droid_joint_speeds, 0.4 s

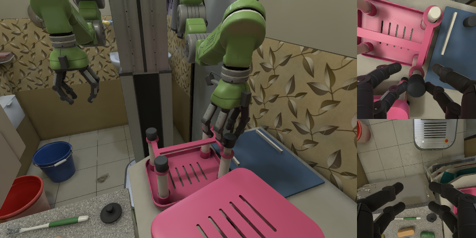R joints 1 -60 89 90 106 164 14, 335 -203 232, 0 0 -100, 0 100 0, 39, tips 18 -28 147, 18 27 146, -18 27 146, -18 -27 146. L joints -1 4 47 65 114 156 44, 539 191 187, 0 0 -100, -34 94 0, 48, tips 18 32 146, 18 -32 146, -18 -20 149, -18 21 150. Torso joints 839. Base. Camera 901 2 487, -82 15 -55, 18 98 -1

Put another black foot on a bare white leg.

[0.00, 0.00, 0.01, -0.01, 0.00, 0.00, 0.00, 0.68, 0.000, 0.000, 0.000, 0.000, 0.000, 0.000, 0.000, 0.000, 0.000, 0.000, 0.000, 0.000, 0.00, 0.00, -0.07, 0.00, 0.17, -0.20, 0.18, 0.62, 0.000, 0.000, 0.000, 0.000, 0.000, 0.000, 0.000, 0.000, 0.000, 0.000, 0.000, 0.000, -0.001, 0.000, 0.000, 0.000]
